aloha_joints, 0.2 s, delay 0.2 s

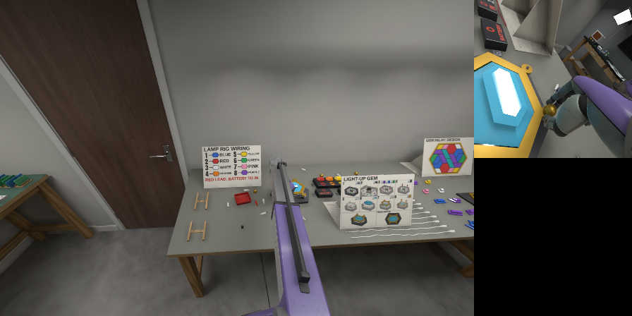R joints 19 85 255 -28 -110 129, 652 -305 938, 0 -1 -100, -88 -47 0, 18, tips 15 30 122, 24 63 123, 7 63 123, -8 28 64, -17 31 56. Torso joints 706. Base. Camera 44 151 1703, 80 -17 -57, -21 -98 0
[0.332, 1.480, 0.255, -0.493, -1.911, 2.256, 0.20, 0.015, 0.030, 0.122, 0.024, 0.063, 0.123, 0.007, 0.063, 0.123, -0.008, 0.028, 0.064, -0.017, 0.031, 0.056, 0.706, 0.000, 0.000, 0.000]

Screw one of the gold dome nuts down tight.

[0.304, 1.470, 0.181, -0.646, -1.535, 1.698, 0.23, 0.015, 0.029, 0.121, 0.024, 0.066, 0.123, 0.006, 0.064, 0.123, -0.009, 0.028, 0.064, -0.016, 0.031, 0.058, 0.706, 0.000, 0.000, 0.000]
